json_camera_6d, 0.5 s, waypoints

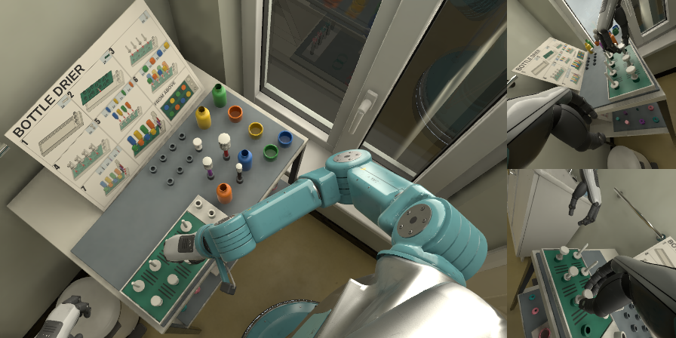R -144 195 953, -1 36 93, -99 -10 3, 16, tips 15 30 125, 21 63 125, 5 60 125. L -355 322 894, 0 36 93, -11 93 -36, 30, tips 15 -24 125, 21 -69 126, 4 -69 125. Base. Camera 1035, 1 -36 -93
{"right": {"position": [-0.144, 0.195, 0.953], "rotation": [-0.105, 0.928, -0.357, -0.994, -0.100, 0.032], "gripper": 0.016, "thumb": [0.015, 0.030, 0.125], "index": [0.021, 0.063, 0.125], "middle": [0.005, 0.060, 0.125]}, "left": {"position": [-0.355, 0.322, 0.894], "rotation": [0.994, 0.101, -0.036, -0.107, 0.928, -0.357], "gripper": 0.030, "thumb": [0.015, -0.024, 0.125], "index": [0.021, -0.069, 0.126], "middle": [0.004, -0.069, 0.125]}, "base": [0.000, 0.000, 0.000]}

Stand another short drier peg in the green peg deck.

{"right": {"position": [-0.144, 0.196, 0.957], "rotation": [-0.106, 0.928, -0.356, -0.994, -0.102, 0.031], "gripper": 0.001, "thumb": [0.015, 0.035, 0.124], "index": [0.021, 0.062, 0.125], "middle": [0.004, 0.058, 0.125]}, "left": {"position": [-0.355, 0.322, 0.894], "rotation": [0.994, 0.101, -0.036, -0.107, 0.928, -0.357], "gripper": 0.030, "thumb": [0.015, -0.024, 0.125], "index": [0.021, -0.070, 0.126], "middle": [0.004, -0.069, 0.125]}, "base": [0.000, 0.000, 0.000]}
